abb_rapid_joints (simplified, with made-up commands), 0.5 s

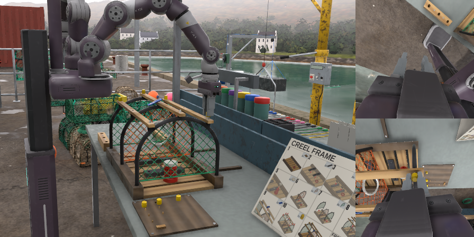R joints 26 35 25 81 0 39 -30, 458 -382 318, 0 0 -100, 7 -100 0, 17. L joints 95 -12 31 112 0 48 -80, 37 469 470, 0 1 -100, 25 -97 -1, 40. Torso joints 888. Base. Camera -241 -1592 591, 41 88 -21, 91 -42 2
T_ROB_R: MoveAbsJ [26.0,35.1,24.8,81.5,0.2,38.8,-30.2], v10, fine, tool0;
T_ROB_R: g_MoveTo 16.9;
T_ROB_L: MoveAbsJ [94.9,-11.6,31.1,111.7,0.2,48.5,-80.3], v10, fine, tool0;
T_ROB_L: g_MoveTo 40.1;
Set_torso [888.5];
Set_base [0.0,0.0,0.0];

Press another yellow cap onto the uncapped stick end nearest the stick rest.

T_ROB_R: MoveAbsJ [26.0,35.9,25.2,81.3,0.2,37.6,-30.1], v20, fine, tool0;
T_ROB_R: g_MoveTo 0.0;
Set_base [0.1,-0.3,0.0];
